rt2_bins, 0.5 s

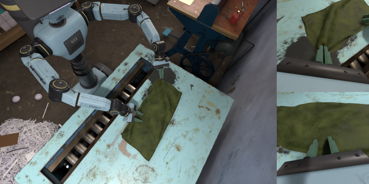R 730 -116 867, 65 32 -68, 44 -90 0, 34. L 681 207 899, 54 -45 -72, -64 -77 0, 2. Camera 814 -338 1803, -20 35 -91, 81 58 5

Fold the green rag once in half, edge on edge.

0 128 128 128 128 128 128 176 124 133 111 128 129 127 247
